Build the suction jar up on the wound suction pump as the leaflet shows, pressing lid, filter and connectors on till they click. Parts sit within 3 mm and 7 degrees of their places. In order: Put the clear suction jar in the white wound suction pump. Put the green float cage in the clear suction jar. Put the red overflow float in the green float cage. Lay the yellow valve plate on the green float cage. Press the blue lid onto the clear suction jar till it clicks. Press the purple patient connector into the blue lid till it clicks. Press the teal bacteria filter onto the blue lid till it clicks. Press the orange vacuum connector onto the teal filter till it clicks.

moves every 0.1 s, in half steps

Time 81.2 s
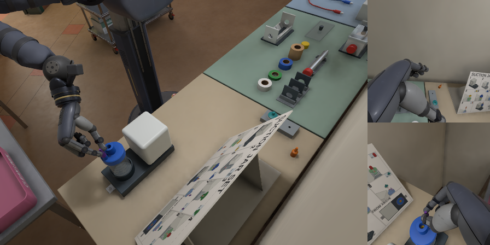C552 R433625325558577473458500409000t515535624i516553626m506544569r490540561l479540556e350559397 L572577423453559434417496556096t515512623i521394624m504394625r487393622l472396602e557613514

R498496506500524500500m500500497r500500497l500500498
R498498506500528500500
R501498506500524500500m500500497r500501497l500500498
R499498504500514500500
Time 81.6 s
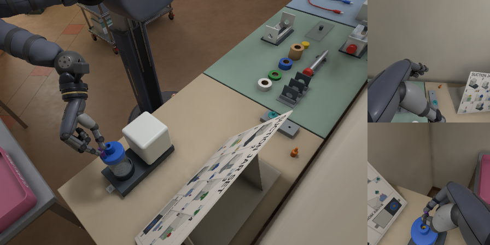C552 R433624326553577463442500418000t514535624i516553625m506544566r491540558l479540553e352561393 L573577423453559434417496556096t515512623i521394624m504394625r487393622l472396602e557613514

R500498503500506500500m500500497l500501498
Rr499501498
hold
Rt502508498i501492498m500501499r499501499l500501499
R498500499t502505499i501495499m500501500r500501500
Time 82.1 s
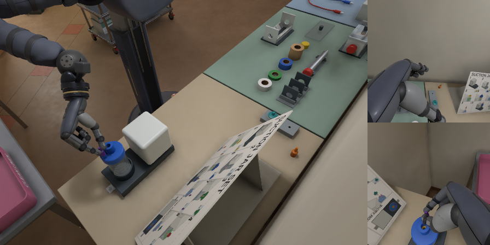C552 R433624326552577463441500419000t514536624i516553626m506544564r490541556l478541552e353561393 L572577423453559434417496556096t515512623i521394624m504394625r487393622l472396602e557612514

R498500496m500500502r500501501l500500501
R496502495r500500502l501499502
R497504498m500499502r500500502
hold
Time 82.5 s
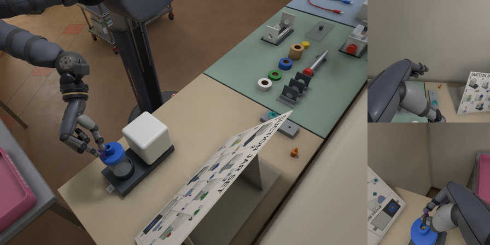C552 R432625325552577462441500419000t515534624i517553626m506544565r490542558l479541553e353561393 L572577423453559434417496556096t515512623i521394624m504394625r487393622l472396602e557612514

R500502500
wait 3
Rt501503499i500498499
Rt499500500i500501500
Rt500498500i500502500
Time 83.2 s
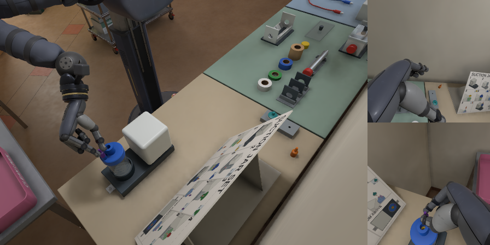C552 R432625325552577462441500419000t515533625i517552626m506544566r490542559l479541553e353561393 L572577423453559434417496556096t515512623i521394624m504394625r487393622l472396602e557613514

Rt500498500i500504501
Rt500497500i499505501
Rt500493500i498515500m500500502r500500502l500500501
Rt500488500i498521498m500500505l500499502
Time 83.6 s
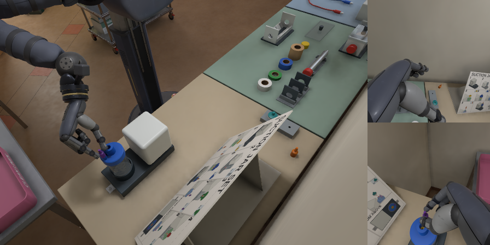C552 R432625325552577463441500419009t515528625i516559627m506544567r490542560l479541554e353561393 L572577423453559434417496556096t515512623i521394624m504394625r487393622l472396602e557613514

Ri499515498m500500506
Rt500497500i500506499m500500502r500500502l500500502
Rt500503500i500499501m500500502l500500502
R499494502m500500502r500500502
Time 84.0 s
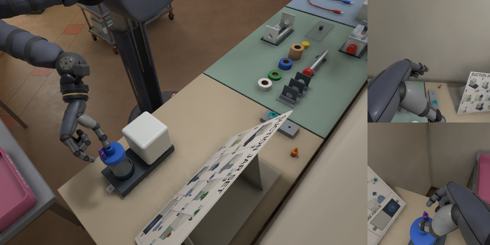C552 R432625325552577463441500419019t515523625i515570626m506543571r490542562l478540556e353561393 L572577423453559434417496556096t515512623i521394624m504394625r487393622l472396602e557612514

R498482503t500503500r500500502l500500502
R507474507500498500500m500500502r500500502
R521472512500496500500r500500502
R543480519500492500500l501500501
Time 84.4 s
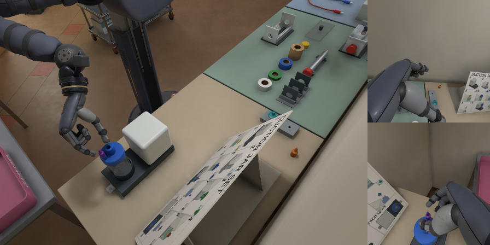C552 R435620327553577464443500418016t515525625i515569626m506543574r490542564l478540558e352561393 L572577423453559434417496556096t515512623i521394624m504394625r487393622l472396602e557612514

R567492526500488500500r500499501
R585504532500486500500r500499501
R595514536500486500500l500499501
R601520538500484500500r500499501
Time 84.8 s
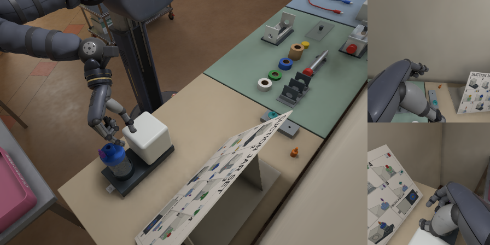C552 R454621335556577469452500412016t515525625i515569626m506543574r490541565l479540559e360566384 L572577423453559434417496556096t515512623i521394624m504394625r487393622l472396602e557613514

R601522541500484500500
R600522540500484500500
R598524541500484500500
R598526541500484500500
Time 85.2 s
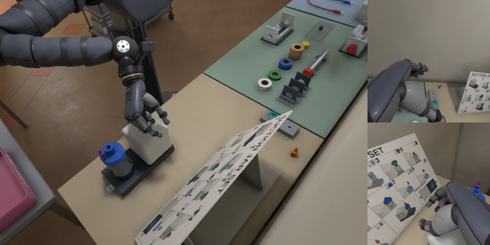C552 R475626344559577476462500407016t515525625i515569626m506543574r490540566l478539560e375576372 L572577423453559434417496556096t515512623i521394624m504394625r487393622l472396602e557612514

R598526541500484500500e587544461
R598526541500484500500e588540467
R597526543498484499500e590538474
R597528543498486499500e593540481
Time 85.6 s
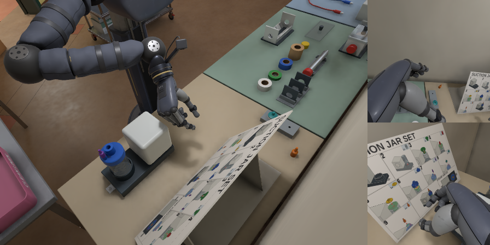C552 R496632353562577483474500404016t515525625i515569626m506543574r490540566l478539560e394585365 L573577423453559434417496556096t515512623i521394624m504394625r487393622l472396602e557613514

R597528543500486500500e593540488
R597532543500484500500e591536494
R596532542500484500500
R596532542500484500500
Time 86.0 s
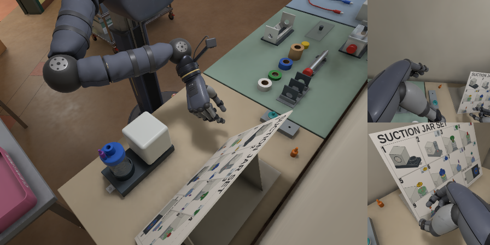C552 R517639362563577490485500401016t515525625i515569626m506543574r490540566l478539560e414593363 L573577423453559434417496556096t515512623i521394624m504394625r487393622l472396602e557613514

R596532542501486498500
R596532542501486498500e584526516
R596532542500484500500e585518519
R591532538498484499500e577520523
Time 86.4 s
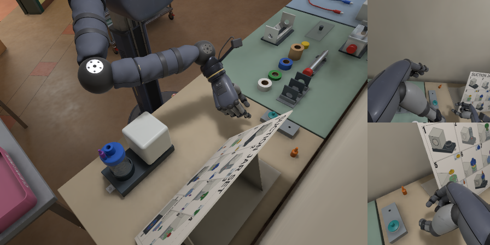C552 R538646371564577497496500400016t515525625i515569626m506543574r490540566l478539560e433599367 L573577423453559434417496556096t515512623i521394624m504394625r487393622l472396602e557612514

R583530535498488499500e570520526
R566524528500490500500
R545514520500492500500
R522508511
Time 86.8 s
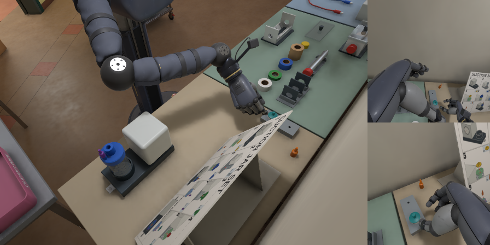C552 R551650377564577502503500400016t515525625i515569626m506543574r490540566l478539560e445602372 L573577423453559434417496556096t515512623i521394624m504394625r487393622l472396602e557613514

hold
R500500500
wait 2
R506506499t500503499i500496499
R513512499t500508498i500492498m500500499r500500498l501500499
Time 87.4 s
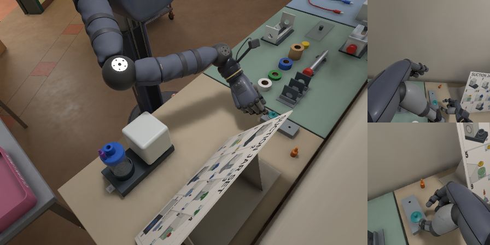C552 R552651377564577501502500400015t515525624i515568626m506543574r490540566l478539560e446603373 L573577423453559434417496556096t515512623i521394624m504394625r487393622l472396602e557613514

R522520501t500502499i500497499m500500501r499500500l501500500
R527526500t500504499i500496499m500500499r500500499l500500499
R527526500t500507499i501494499m500500497r500500497l500500497
R524522500t501508498i501492498
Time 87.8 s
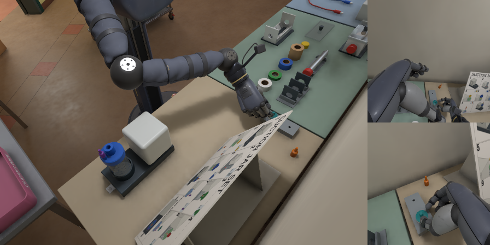C552 R557656377564577502503500400006t515532623i516562624m507543572r490540564l479539558e451606376 L573577423453559434417496556096t515512623i521394624m504394625r487393622l472396602e557613514

R517516500t501507498i501493498m500500497r500500497
R512510501t500493502i499507502m500500502r500500502l500500502
R504506501t499491503r500501503
Rt498491503i498509503r500501503
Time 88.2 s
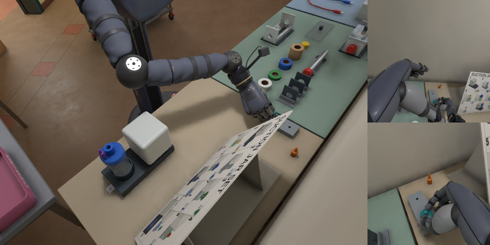C552 R560659377564577502503500400007t516531624i516563625m507543572r490540564l478539558e453607378 L572577423453559434417496556096t515512623i521394624m504394625r487393622l472396602e557612514

Rt499497501i499503501m500500502r500500502l500500502
R500498500
hold
Ri500499500
R500498500
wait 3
Rt500506500i501493500
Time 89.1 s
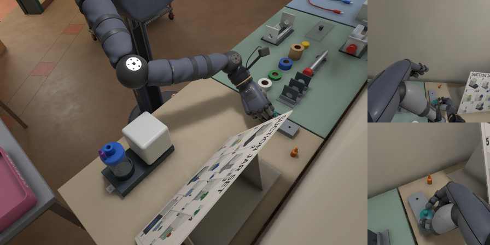C552 R560659377564577501503500400011t515528625i515566626m507543574r490540566l478539560e453607378 L573577423453559434417496556096t515512623i521394624m504394625r487393622l472396602e557613514

hold
R501500498t500506500i501492500
Rt500506500i500492500
Rt500505500i501493500
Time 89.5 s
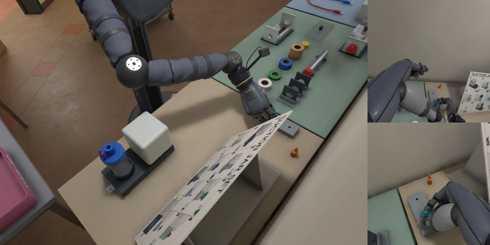C552 R560659377564577501503500400001t515534625i516557627m507543574r490540566l478539560e453607378 L573577423453559434417496556096t515512623i521394624m504394625r487393622l472396602e557613514

Rt500502499
Rt501506498i502492497m500500499r500500499l501500499
Rt501511496i501491496m500500497r500500497l501500497
R500494503i501493497e501490496
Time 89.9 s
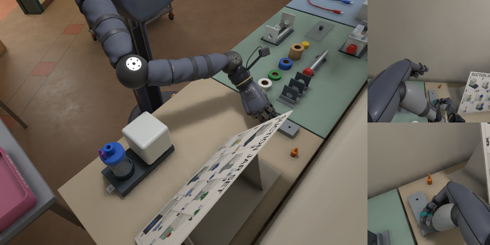C552 R560658377564577501502500400000t515533625i517553626m507543573r490540565l479539559e453607378 L573577423453559434417496556096t515512623i521394624m504394625r487393622l472396602e557613514

R500482503t501511496m500500497r500500497l501500497
R498468499i501495497m500500497r500500497l501501497
R491460496t502511497m500500497r500500497
R475454490501496498500
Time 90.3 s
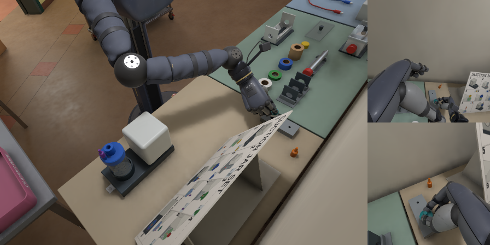C552 R559653376564577501502500400000t515534624i516555626m507543569r490540561l479540555e453604376 L573577423453559434417496556096t515512623i521394624m504394625r487393622l472396602e557613514

R454454482500494500500t502510497i501492497m500500497r500500497l500500498
R432458471500492500500e427468457
R414460465500490500500e404464456
R402464462502488501500i502490497m500500497r500501498l500501498e389462459
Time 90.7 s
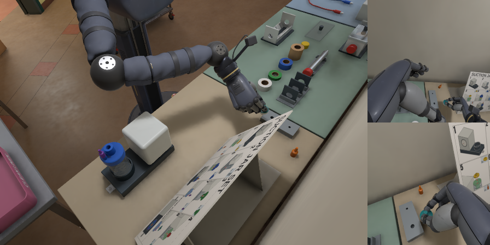C552 R546644371564576505508500400000t515535624i516556626m507543566r491540558l479540553e438598368 L573577423453559434417496556096t515512623i521394624m504394625r487393622l472396602e557613514

R399468459502488501500e382462469
R399468459500488500500e379460480
R399466459500488500500m500501499r499501499l500501499e379456490
R400466460500486500500e380454500
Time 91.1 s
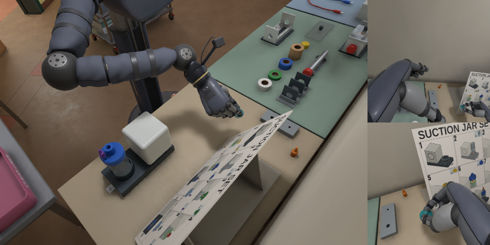C552 R524637363563577511517500401000t515535624i517555626m507544564r490541557l479541551e412589363 L573577423453559434417496556096t515512623i521394624m504394625r487393622l472396602e557613514

R400468460500486500500e381452511
R399470459500488500500t501509498m500501499r500502499
R399468459500488500500
R399468459500488500500
